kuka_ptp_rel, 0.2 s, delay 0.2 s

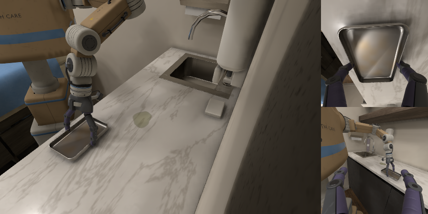R joints 12 51 -11 129 -50 29 143, 282 -109 1125, 2 100 -7, 100 -2 7, 126, tips 0 -74 146, 0 74 147. L joints 98 35 -116 98 -48 -3 17, 463 204 928, 24 -25 -94, 71 70 0, 103, tips 0 62 147, 0 -58 147. Torso joints 558. Camera 929 341 1400, -73 23 -64, 28 96 3

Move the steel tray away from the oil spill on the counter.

L: GRIP(106.3)
L: SET_thumb({thumb_x 0.0, thumb_y 14.6, thumb_z -1.4})
L: SET_index({index_x 0.0, index_y -21.1, index_z -1.0})
